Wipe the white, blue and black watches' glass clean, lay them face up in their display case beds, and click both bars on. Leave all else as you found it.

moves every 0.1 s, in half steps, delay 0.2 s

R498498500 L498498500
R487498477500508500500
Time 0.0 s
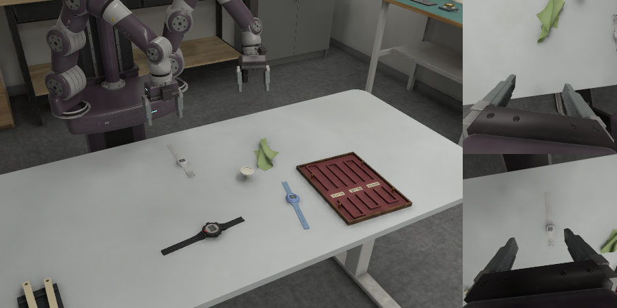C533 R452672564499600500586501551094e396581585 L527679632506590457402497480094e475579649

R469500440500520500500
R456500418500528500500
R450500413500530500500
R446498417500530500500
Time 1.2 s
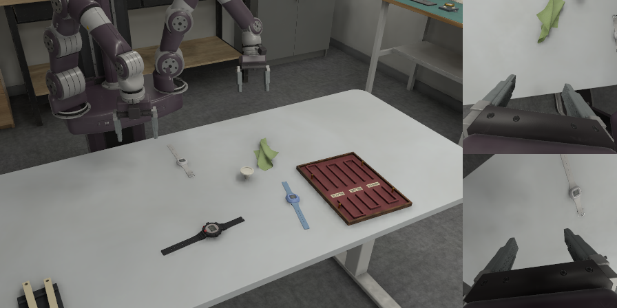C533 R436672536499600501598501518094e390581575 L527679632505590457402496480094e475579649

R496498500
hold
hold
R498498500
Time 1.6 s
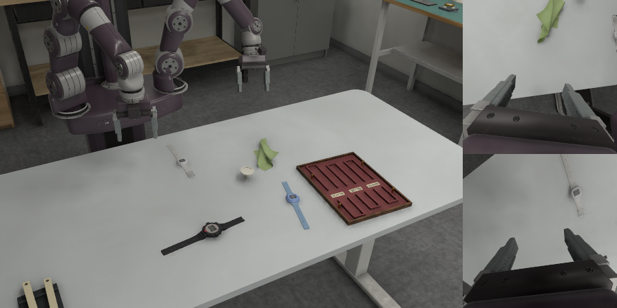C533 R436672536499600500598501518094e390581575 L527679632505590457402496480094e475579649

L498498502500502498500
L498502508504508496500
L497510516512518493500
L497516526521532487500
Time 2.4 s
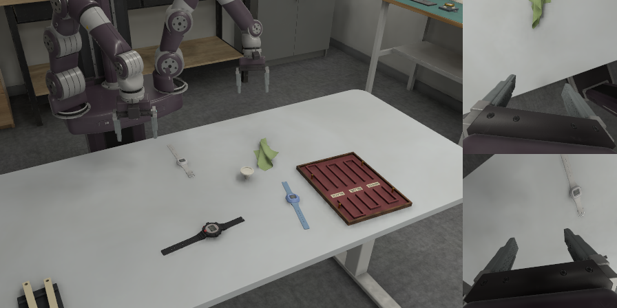C533 R436672536499600500598501518094e390581575 L527683640506596471401509511094e476579648

L537512558552606471500
L552506549554618469500
L564496535556632469500
L573488514560642471500
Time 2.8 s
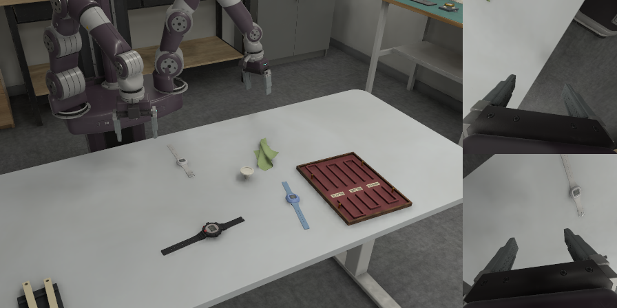C533 R436672536499600500598501518094e390581575 L534687652516599499438511578094e478580647

L579482486562652471500
L576478454562660471500
L564478421564666469500
L544480392562672467500
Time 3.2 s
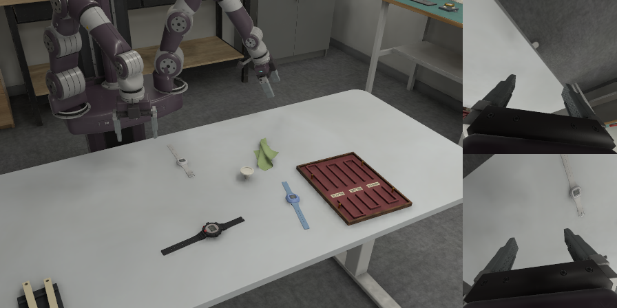C533 R436672536499600500598501518094e390581575 L553685650547588506552466578094e481581645

L515484373558674465500
L479494361552674465500
L451500361544672460500
L436500375538666456500
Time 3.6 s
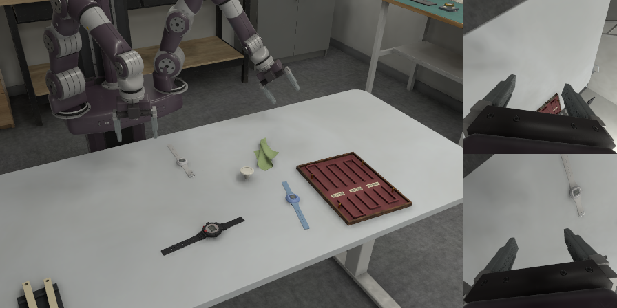C533 R436672536499600500598501518094e390581575 L558683628557579478574439473094e482582643

L443498403530648454500
L456494430523632451500
L469492450515616451500
L474494463511604450500
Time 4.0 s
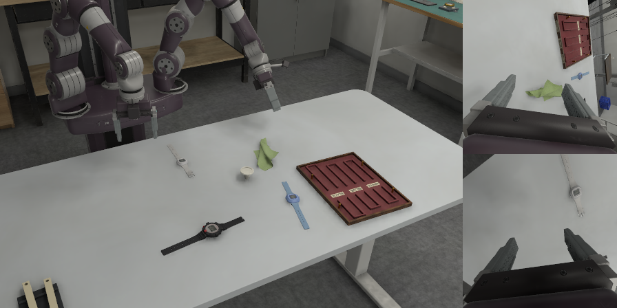C533 R436672536499600500598501518094e390581575 L547683603534575444477449417094e485584640

L477494473506592454500
L479494481504582460500
L479496489502570466500
L480500493499558472500
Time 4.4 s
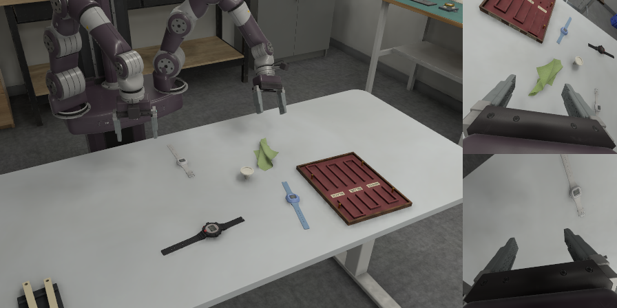C533 R436672536499600500598501518094e390581575 L542682596512573432412476459094e489587640

L484498497499546478500
L486498499499534482500
L490498499499522488500
L494498500500510494500
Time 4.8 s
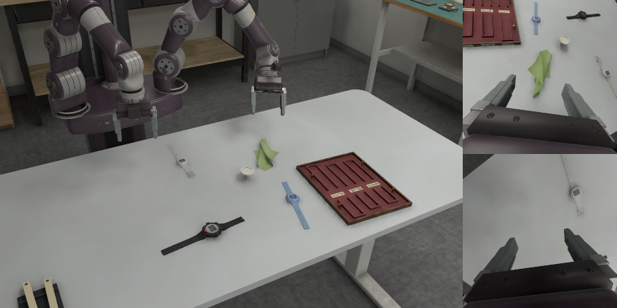C533 R436672536499600501598501518094e390581575 L538682594498572431400496498094e492589639

hold
hold
hold
hold
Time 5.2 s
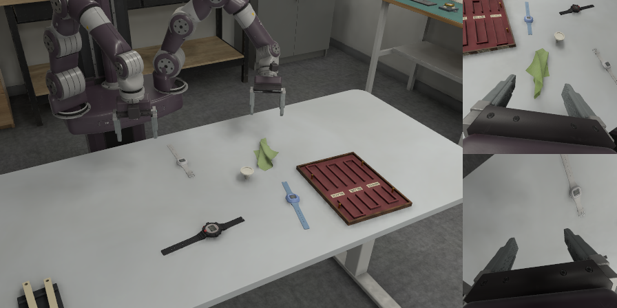C533 R436672536499600501598501518094e390581575 L537682594496572431400500506094e493590639

hold
L496496502
L496494502
hold
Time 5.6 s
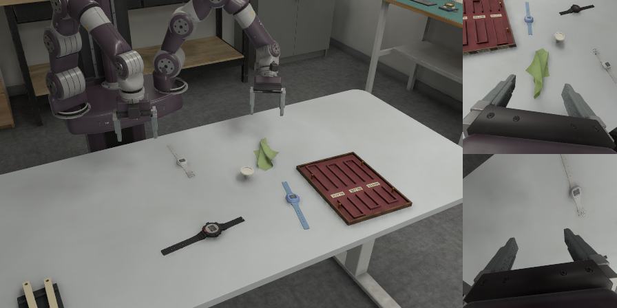C533 R436672536499600501598501518094e390581575 L537682594496572431400500505094e493590639

hold
L496520470500502500470
L495542440
L496552428
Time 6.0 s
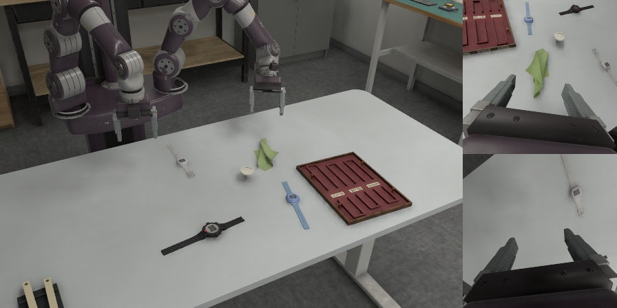C533 R436672536499600500598501518094e390581575 L537682594497572431400500505094e492590639

L496550430
L493552434
L495554438498498500500
L495558450
